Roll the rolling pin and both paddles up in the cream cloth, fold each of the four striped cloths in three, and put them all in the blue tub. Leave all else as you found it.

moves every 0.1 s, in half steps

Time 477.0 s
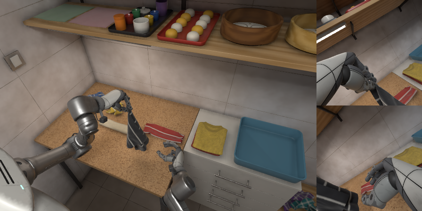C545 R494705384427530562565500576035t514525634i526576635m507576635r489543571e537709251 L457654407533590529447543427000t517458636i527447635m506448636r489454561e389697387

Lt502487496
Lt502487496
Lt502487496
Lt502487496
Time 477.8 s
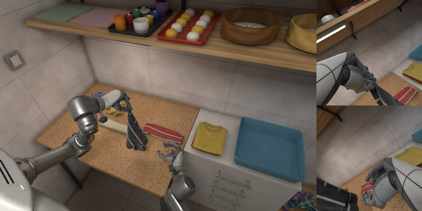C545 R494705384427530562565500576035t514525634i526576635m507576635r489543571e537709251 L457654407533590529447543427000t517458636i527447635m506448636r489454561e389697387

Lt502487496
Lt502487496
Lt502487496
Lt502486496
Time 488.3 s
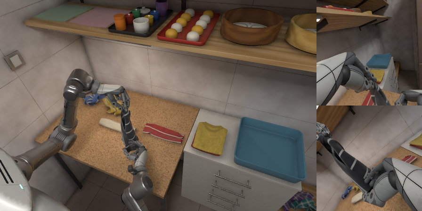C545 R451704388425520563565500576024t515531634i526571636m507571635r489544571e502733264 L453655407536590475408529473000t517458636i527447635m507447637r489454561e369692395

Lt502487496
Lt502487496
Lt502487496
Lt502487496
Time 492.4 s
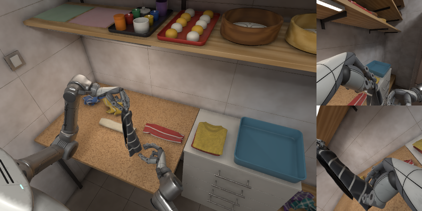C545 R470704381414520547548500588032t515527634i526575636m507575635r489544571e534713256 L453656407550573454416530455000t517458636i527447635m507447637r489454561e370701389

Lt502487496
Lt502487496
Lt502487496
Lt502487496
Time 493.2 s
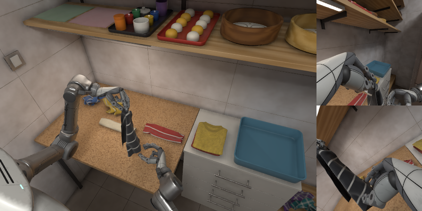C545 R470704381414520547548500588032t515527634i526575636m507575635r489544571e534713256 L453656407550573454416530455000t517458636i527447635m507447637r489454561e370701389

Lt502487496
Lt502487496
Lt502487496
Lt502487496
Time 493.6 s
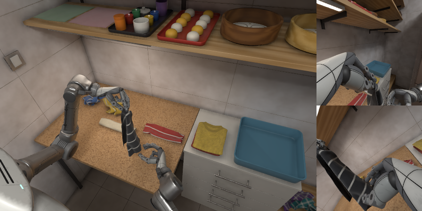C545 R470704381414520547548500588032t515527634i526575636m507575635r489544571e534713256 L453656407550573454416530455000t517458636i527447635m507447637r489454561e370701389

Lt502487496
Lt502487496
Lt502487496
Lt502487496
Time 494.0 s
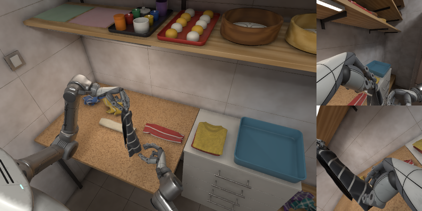C545 R470704381414520547548500588032t515527634i526575636m507575635r489544571e534713256 L453656407550573454416530455000t517458636i527447635m507447637r489454561e370701389

Lt502487496
Lt502487496
Lt502487496
Lt502487496
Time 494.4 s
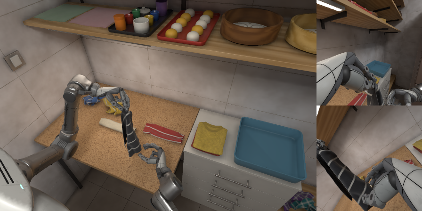C545 R470704381414520547548500588032t515527634i526575636m507575635r489544571e534713256 L453656407550573454416530455000t517458636i527447635m507447637r489454561e370701389

Lt502487496
Lt502487496
Lt502487496
Lt502487496
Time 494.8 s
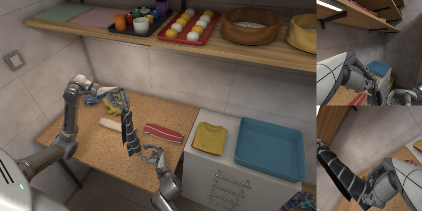C545 R470704381414520547548500588032t515527634i526575636m507575635r489544571e534713256 L453656407550573454416530455000t517458636i527447635m507447637r489454561e370701389

Lt502487496
Lt502487496
Lt502487496
R499498498 L498498497500496500500t502487496
R502498499 L496498498500490500500t502487496
R503498498500502500500 L496498498500486500500t502487496
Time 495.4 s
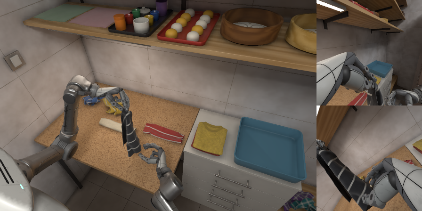C545 R471704381414520547548500588032t515527634i526575636m507575635r489544571e534713256 L453656407552573456418530452000t517458636i527447635m507447636r489454561e370702388

R503498498 L496498498500482500500t502487496
R504498500 L496498498502478499500t502487496
R506498499 L496496498502476499500t502487496
R506500499500502500500 L496498498500476500500t502487496
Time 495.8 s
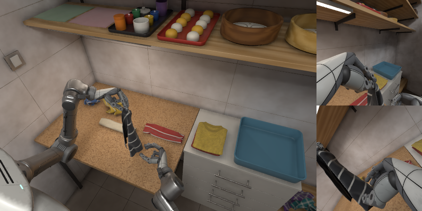C545 R472704381414520547548500587032t515527634i526575636m507575635r489544571e534713255 L453656407559573465426530439000t517458636i527447635m507448636r489454561e369704387

R506500499 L495498498500476500500t502487496
R506498499 L496498498500476500500t502487496
R506498499 L496498498500476500500t502487496e512512489
R506498499500502500500 L496498498500476500500t502487496
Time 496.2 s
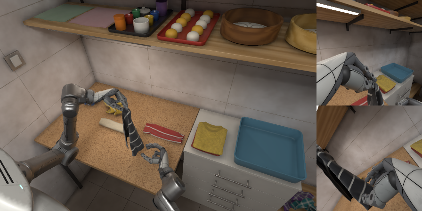C545 R474704381415520548549500587032t515527634i526575636m507575635r489544571e535712255 L453656408564573476438530427000t517458636i527447635m507448636r489454561e370706385

R506498499 L496500498500476500500t502487496
R504498500 L496498498500476500500t502487496
R504498500 L496498498500476500500t502487496
R506498499500502500500 L497498499500476500500t502487496
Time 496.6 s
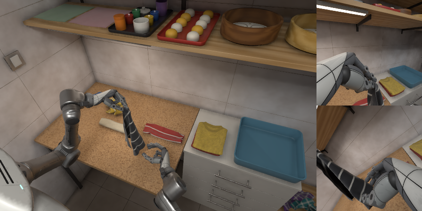C545 R475704382415520549550500587032t515527634i526575636m507575635r489544571e535712254 L453656408567573486450530419000t517458636i527447635m507448636r489454561e372708383

R506498499 L497500499500476500500t502487496
R506498499 L496498498500476500500t502487496
R506498499 L496498498500476500500t502487496
R506498499500502500500 L496498498500476500500t502487496
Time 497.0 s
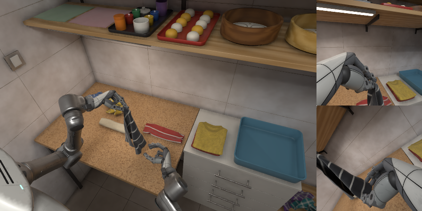C545 R477704382415520550551500586032t515527634i526575636m507575635r489544571e535712254 L452656409569573499467530411000t517458636i527447635m507449636r489454561e375708382

R504498500 L498498497501476502500t502487496
R504498500 L498498497501476502500t502487496
R506498499 L499498498500476500500t502487496
R506498499501502497500 L497498499500476500500t502487496
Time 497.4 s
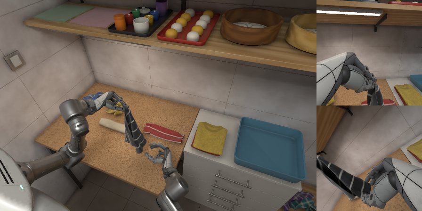C545 R478704382416520550551500586032t515527634i526575636m507575635r489544571e536711253 L452656409568573509481530407000t517458636i527447635m507449636r489454561e378708381

R504498500 L497500499500476500500t502487496
R504498500500502500500e506494503 L496500498500476500500t502487496
R504498500 L498498497500480500500t502487496
L499498498500484500500t502487496
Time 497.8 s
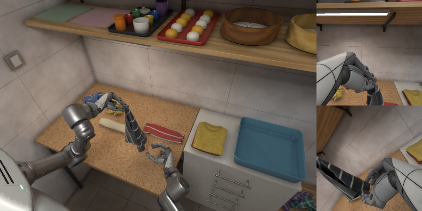C545 R480704382417520551552500585032t515527634i526575636m507575635r489544571e536710253 L452656409565573521498530405000t517458636i527447635m507449636r489454561e382707381

R500498500 L499498498500488500500t502487496
Lt502487496
R499498498 L497498499501498502500t502487496
Lt502487496
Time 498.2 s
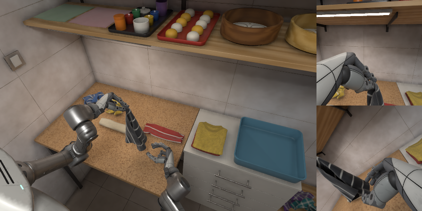C545 R480704382417520551552500585032t515527634i526575636m507575635r489544571e537710253 L452656410564573524501530405000t517458636i527447635m507449636r489454561e384706381

Lt502487496
Lt502487496
Lt502487496
Lt502487496
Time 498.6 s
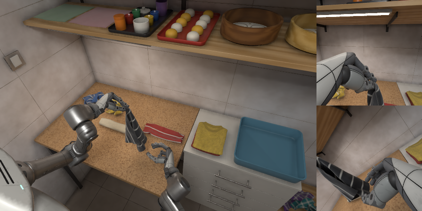C545 R480704382417520551552500585032t515527634i526575636m507575635r489544571e537710253 L452656410564573524501530405000t517458636i527447635m507449636r489454561e384706382

Lt502487496
Lt502487496
Lt502487496
Lt502487496
Lt502487496
Lt502487496
Lt502487496
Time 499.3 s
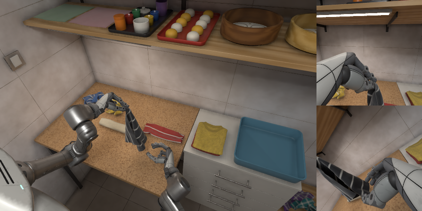C545 R480704382417520551552500585032t515527634i526575636m507575635r489544571e537710253 L452656410564573524501530405000t517458636i527447635m507449636r489454561e384706382

Lt502487496
Lt502487496
Lt502487496
Lt502487496
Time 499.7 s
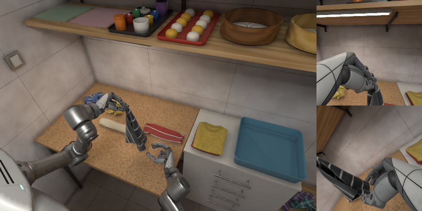C545 R480704382417520551552500585032t515527634i526575636m507575635r489544571e537710253 L452656410564573524501530405000t517458636i527447635m507449636r489454561e384706381

Lt502487496
Lt502487496
Lt502487496
Rt500501500i500498500 Lt502487496
R496496505500494500500t501505500i500495500m500496500 Lt502487496
R496494514500484500500m500495500 Lt502487496
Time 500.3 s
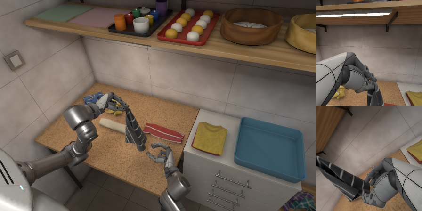C545 R480704383415520549550500587027t515529634i526571636m507573635r489544571e538709254 L452656410564573524501530405000t517458636i527447635m507449636r489454561e384706382

R497490523500472500500t500501500i500499500m500498500 Lt502487496
R495490528500464500500t500504499i500497499m500498499r500500499 L497500499t502487496
R494488531500462500500t500501500i500499500m500499500r500500499 Lt502487496
R492486530499460498500t500503499i500497499 L496498498499500498500t502487496
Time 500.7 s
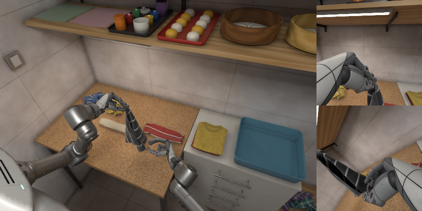C545 R479702388405519527527500596021t516532634i526569635m507570635r489544571e551692267 L452656410564573524501530405000t517458636i527447635m507449636r489454561e384706381

R488486527499464498500t500508498i499495499m500496499r500500498 Lt502487496
R487490526501468497500t500499500i500501500m500499500r500500501 Lt502487496
R482494522499476498500t499497501 Lt502487496
R479494516499482498500m500502501 Lt502487496
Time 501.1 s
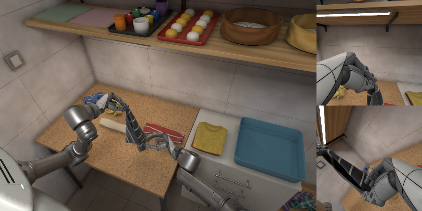C545 R476701392402519507507500600020t516533634i525569635m507569635r489543571e558672285 L452656410564573524502530405000t517458636i527447635m507449636r489454561e384706381

R475496509499490498500 Lt502487496
R473498506 Lt502487496
R470502503500498500500 Lt502487496
R468504500 Lt502487496
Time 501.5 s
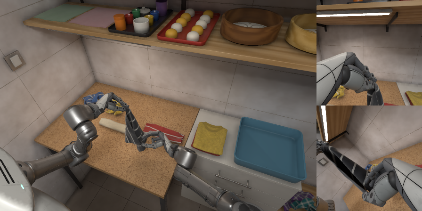C545 R471701393402520503503500600022t515532634i526570635m507570635r489544572e557671291 L452656410564573524502530405000t517458636i527447635m507449636r489454561e384706381

R467506498 Lt502487496
R467506498 Lt502487496
R470504501 Lt502487496
R472502500 Lt502487496
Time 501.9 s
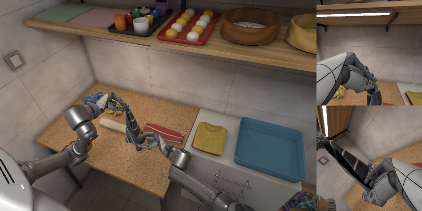C545 R464702394402519503503500600022t515532634i526570635m507570635r489544572e555675292 L452656410564573524502530405000t517458636i527447635m507449636r489454561e384706381

R476502498 Lt502487496
R481502499 Lt502487496
R488500500 Lt502487496
Lt502487496
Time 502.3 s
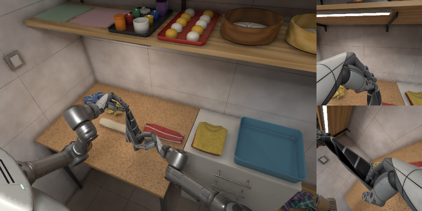C545 R462703394402519503503500600022t515532634i526570635m507570635r489544572e553678293 L452656410564573524502530405000t517458636i527447635m507449636r489454561e384706381

Lt502487496
Lt502487496
Lt502487496
Lt502487496
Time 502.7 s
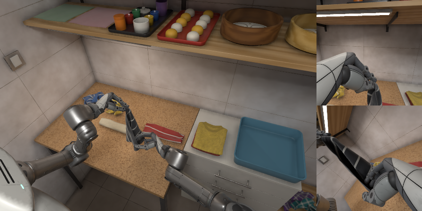C545 R462703394402519503503500600022t515532634i526570635m507570635r489544572e553678293 L452656410564573524502530405000t517458636i527447635m507449636r489454561e384706381

Lt502487496
Lt502487496
Lt502487496
Lt502487496
Lt502487496
Lt502487496
Rt500503500i500497500m500497500 Lt502487496
R497498499t501504500i500496500m500495500 Lt502487496
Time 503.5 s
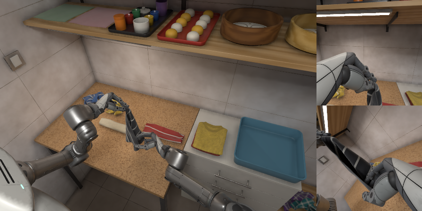C545 R462703394402519503503500600019t516533634i526568635m507568635r489544572e553678293 L452656410564573524502530405000t517458636i527447635m507449636r489454561e384706381

Rt501504500i500495500m500495500 Lt502487496
R497498502t501504500i500495500m500495500 Lt502487496
Ri500495500m500495500 Lt502487496
R497498502t500503500i500495500m500495500 Lt502487496
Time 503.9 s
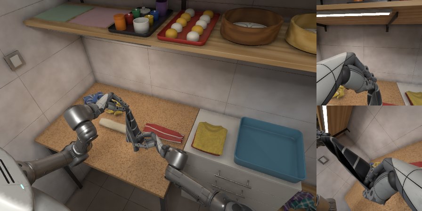C545 R461703394402519503503500600008t516537634i526562635m507562635r489544572e553678293 L452656410564573524502530405000t517458636i527447635m507449636r489454561e384706381

Rt500503500i500495500m500495500 Lt502487496
R498498501t501503500i500495500m500495500 Lt502487496
Rt501504500i500495500m500495500 Lt502487496
R498498501i500495500m500495500 Lt502487496
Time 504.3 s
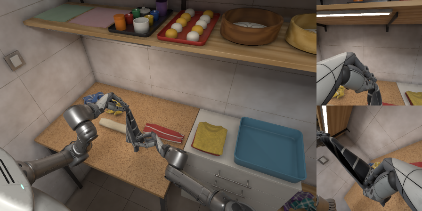C545 R462703395402519503503500600000t517540634i526557636m507556636r489544572e553678294 L452656410564573524502530405000t517458636i527447635m507449636r489454561e384706381

Rt501504500i500494499m500495500 Lt502487496
Rt501505500m500495499 Lt502487496
Rt501505500 Lt502487496
Rt501510497i498495498m499494497r500500499 Lt502487496
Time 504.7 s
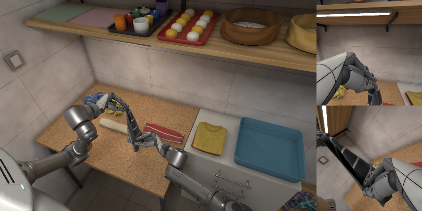C545 R462703395402519503503500600000t517540636i527554636m507554637r489544572e553678294 L452656410564573524502530405000t517458636i527447635m507449636r489454561e384706381

Rt502517494i497491496m499491495r500500497 Lt502487496
Rt503522492i496489496m499488494 Lt502487496
Rt503522492r500500497 Lt502487496
Rt502521492r500500497 Lt502487496
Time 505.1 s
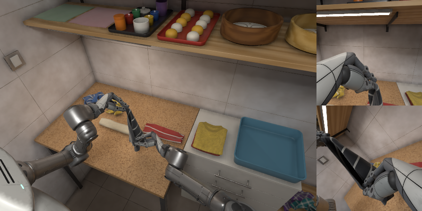C545 R462703395402519503503500600000t517541635i527553635m509553636r489544568e553678294 L452656410564573524501530405000t517458636i527447635m507449636r489454561e384706381

Rt502521492r500500497 Lt502487496
Rt502522492r500500497 Lt502487496
Rt502522492r500501497 Lt502487496
Rt502522492r500501497 Lt502487496
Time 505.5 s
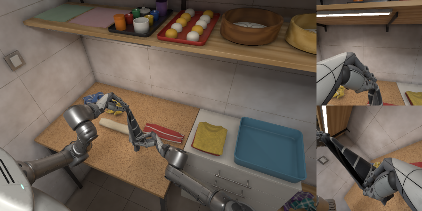C545 R462703395402519503503500600000t517540635i527553635m509553636r489544564e553678294 L452656410564573524502530405000t517458636i527447635m507449636r489454561e384706381

Rt502522492r500501497 Lt502487496
Rt502522492r500501497 Lt502487496
Rt502522492 Lt502487496
Rt502522492r500501499 Lt502487496
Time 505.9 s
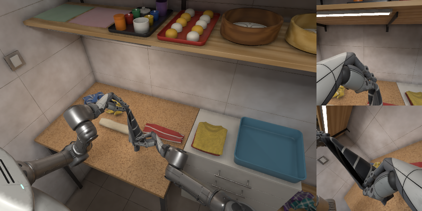C545 R462703395402519503503500600000t517540635i527553635m509553636r489545561e553678294 L452656410564573524502530405000t517458636i527447635m507449636r489454561e384706381

R499498498501500497500t502522492r500501499 L495500498t502487496
R506494494502502492500t502522492 L494504497499502503500t502487496
R515490489502504487500t502522492 L491508496499506507500t502487496
R524486482504506482500t502522492 L488514495500508509500t502487496
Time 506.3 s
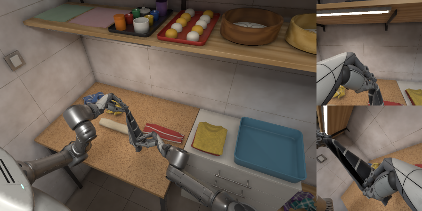C545 R464702394403526505505499600000t517540635i527552635m509553636r489546560e554676292 L451657409562575522498530405000t517458636i527447635m507449636r489454561e383707381

R529484479503508477500t502522492 L487518494500510512500t502487496
R533480477503510473500t502522492 L484520493501512513500t502487496
R534478479502510471500t502522492 L484522493499512514500t502487496
R532478480503508469500t502522492 L484524493499512514500t502487496
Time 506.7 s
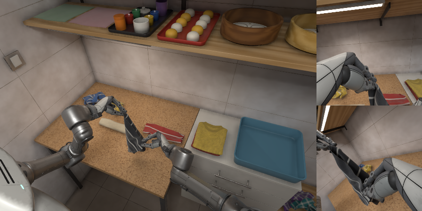C545 R472699390411543513512495599000t517540635i527552635m509553636r489546560e559667285 L449662408557581517488529405000t517458636i527447635m507449636r489454561e379708381

R530478481503508469500t503522492 L487524494498512513500t502487496
R528478480501510469500t503522492 L487524494500514512500t502487496
R526478481501510469500t503522492 L486524492501514513500t502487496
R522478483501508469500t503522492 L486524492501512513500t502487496
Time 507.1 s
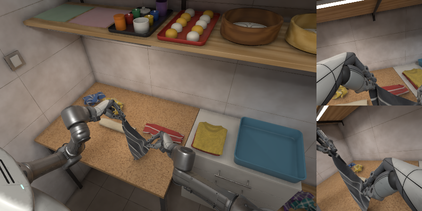C545 R479696386424562519517491598000t517540635i527553635m509553636r489546560e563656281 L446668406550586512476527407000t517458636i527447635m507449636r489454561e374709381

R521478484499508470500t503522492e508434498 L489522493500512512500t502487496
R520478486499510470500t503522492e505432504 L490522494500512512500t502487496
R518476487499510470500t503522492e503438505 L490522494501512511500t502487496
R515476487498510469500t503522492 L492524493501510511500t502487496
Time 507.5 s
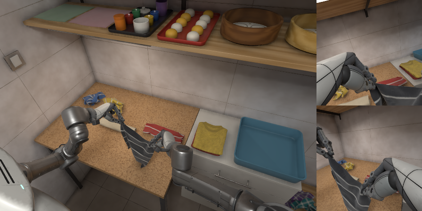C545 R483692384437574523521487597000t517540635i527553635m509553636r489546560e564643280 L444673405544589509467526409000t517458636i527447635m507449636r489454561e370710381

R515476487497510470500t503522492 L492522493499510510500t502486496
R514478488497510470500t503522492 L492522493499512510500t502486496
R512478489497510470500t503522492 L492522493501512511500t502486496
R510478490497510470500t503522492 L492522493501510511500t502487496
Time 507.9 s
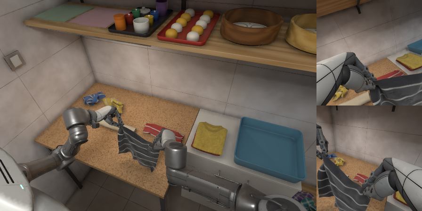C545 R488688381459587526526484595000t517540635i527552635m509552636r489546560e564633281 L443679404537593506457523413000t517458636i527447635m507448636r489454561e366711380

R509476492497510470500t503522492 L492520493500510509500t502487496
R507478492498510471500t503522492 L494518494499510507500t502487496
R503482494498510476500t503522492e486464533 L495516496501508506500t502486496
R502486495496508481500t503522492e484450532 L495514496501506506500t502486496
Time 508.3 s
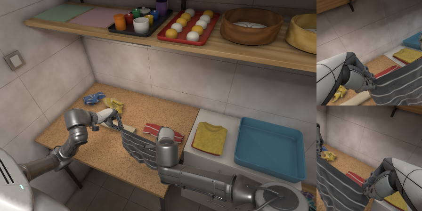C545 R491685380478594527529480594000t517540635i527553635m509552636r489546560e562626286 L442683403532595504451520416000t517458636i527447635m507448636r489454561e363712379

R501488497497506486500t503522492e484446528 L496510498500506504500t502486496
Rt503522492e488468519 Lt502487496
Rt503522492 Lt502487496
Rt503522492 Lt502487496
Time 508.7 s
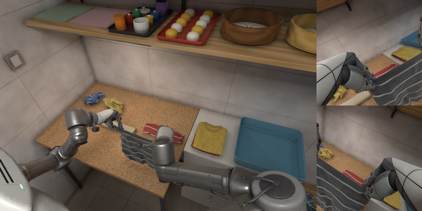C545 R491684380482595526530480593000t517540635i527553635m509552636r489546560e560619289 L442684403531595503448520417000t517458636i527447635m507448636r489454561e362712379

Rt503522492 Lt502487496
R499498498t503522492 Lt502487496
Rt503522492 Lt502486496
Rt503522492 Lt502486496
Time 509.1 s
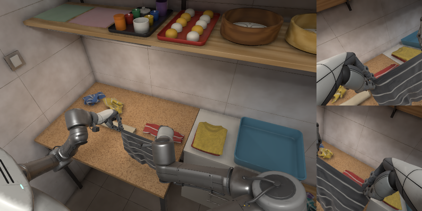C545 R491684380482595526530480593000t517540635i527553635m509552636r489546560e560619289 L442684403531595503449520417000t517458636i527447635m507448636r489454561e362712379

Rt503522492 Lt502487496
Rt503522492 Lt502487496
Rt503522492 Lt502487496
Rt503522492 Lt502487496
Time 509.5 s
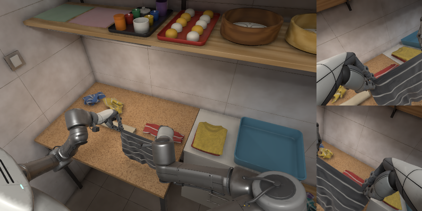C545 R491684380482595526530480593000t517540635i527553635m509552636r489546560e560619289 L442684403531595503449520417000t517458636i527447635m507448636r489454561e362712379

Rt503522492 Lt502486496
Rt503522492 Lt502486496
Rt503522492 Lt502487496
Rt503522492 Lt502487496
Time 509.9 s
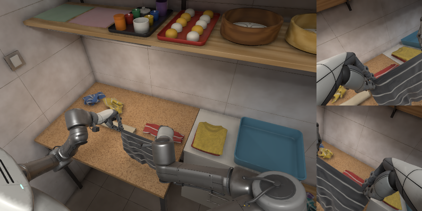C545 R491684380482595526530480593000t517540635i527553635m509552636r489546560e560619289 L442684403531595503449520417000t517458636i527447635m507448636r489454561e362712379

Rt503522492 Lt502487496
Rt503522492 L496498498500496500500t502487496
Rt503522492 L498498497497492499500t502487496
R499498498499502498500t503522492 L499498498496486500500t502487496
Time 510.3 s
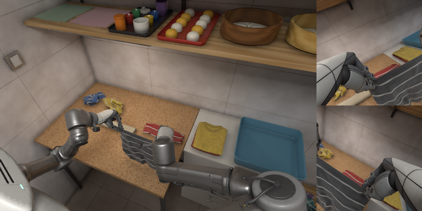C545 R491684380482595526530480593000t517540635i527553635m509552636r489546560e560619289 L442684403531595503452519414000t517458636i527447635m507448636r489454561e362712379

Rt503522492 L499500498496484500500t502487496
R497500499498504501500t503522492 L499500498494480501500t502487496
Rt503522492 L499500498493478499500t502487496e511490512
R500498500498504501500t503522492 L500498500493478499500t502487496e482464538
